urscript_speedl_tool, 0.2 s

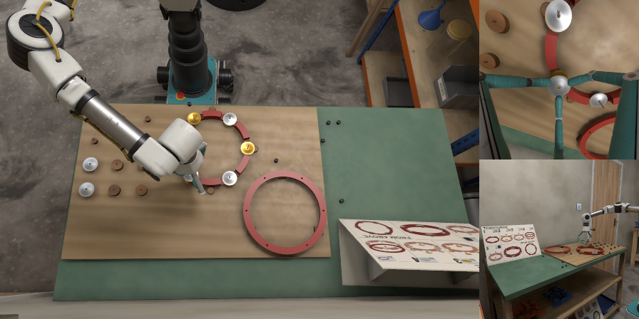R -91 981 287, 0 100 0, 100 0 0, 34, tips 0 -23 166, 20 13 167, -21 11 167. Base. Camera 1020, 5 94 33, 100 -6 0

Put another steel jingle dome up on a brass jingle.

speedl(in_tool([0.001, -0.001, 0.020, 0.00, 0.00, 0.00]), a=5)
rq_move(227)
set_thumb([0.000, 0.000, 0.000])
set_index([0.000, 0.000, 0.000])
set_middle([0.000, 0.000, 0.000])
set_base([0.000, 0.000, 0.00])
